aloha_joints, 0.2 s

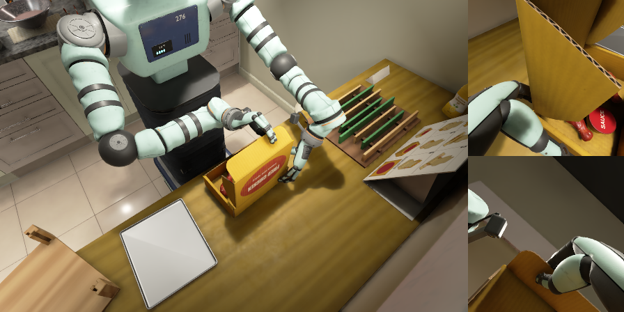R joints 72 29 -82 107 -12 -109 135, 559 22 959, 94 13 -31, 31 1 95, 0, tips 12 38 103, 14 47 106, 3 47 106. L joints 58 21 -18 65 99 -107 48, 562 70 803, -59 -35 -73, -78 49 39, 81, tips 13 10 103, 18 -89 104, 3 -90 105. Torso joints 186. Base. Camera 822 -278 1445, -47 33 -82, 60 80 -3
[1.006, 0.367, -0.316, 1.140, 1.728, -1.860, 0.836, 1.00, 0.013, 0.010, 0.103, 0.018, -0.089, 0.104, 0.003, -0.090, 0.105, 1.251, 0.512, -1.424, 1.866, -0.210, -1.904, 2.352, 0.00, 0.012, 0.038, 0.103, 0.014, 0.047, 0.106, 0.003, 0.047, 0.106, 0.186, 0.000, 0.000, 0.000]

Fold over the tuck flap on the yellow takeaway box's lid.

[1.009, 0.367, -0.315, 1.135, 1.729, -1.861, 0.834, 1.00, 0.013, 0.011, 0.103, 0.018, -0.089, 0.104, 0.003, -0.090, 0.105, 1.213, 0.463, -1.514, 1.700, -0.433, -1.940, 2.503, 0.00, 0.015, 0.053, 0.096, 0.016, 0.028, 0.098, 0.004, 0.036, 0.100, 0.186, 0.000, 0.000, 0.000]
